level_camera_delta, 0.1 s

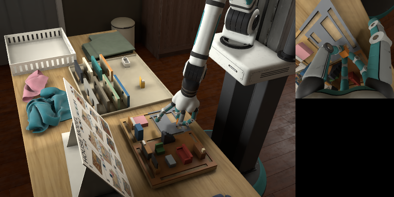R 160 802 931, -10 99 8, 37 11 -92, 18, tips 0 -18 146, 89 -29 145, 9 13 146, -10 13 146, -89 -29 145. Base. Camera 867, 2 60 80, 100 -3 0

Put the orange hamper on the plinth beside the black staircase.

R499501502500500500485t500510495i500500500m500492497r500491496l500500500 B500500500
